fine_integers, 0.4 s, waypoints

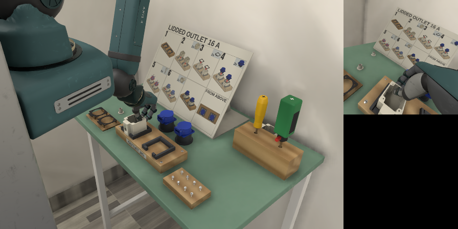R 404 92 69, 6 28 -96, 98 -18 0, 1, tips 15 41 124, 21 57 125, 4 56 126. Base. Camera -206 -467 608, 68 49 -54, 59 -81 1
40369,9161,6943,-22581,-18826,-3344,72,1521,4060,12417,2147,5683,12523,423,5580,12559,0,0,0

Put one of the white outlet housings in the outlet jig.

40357,9174,6939,-22568,-18825,-3344,2486,1521,2792,12408,2150,6570,12510,423,6680,12559,4,0,-2
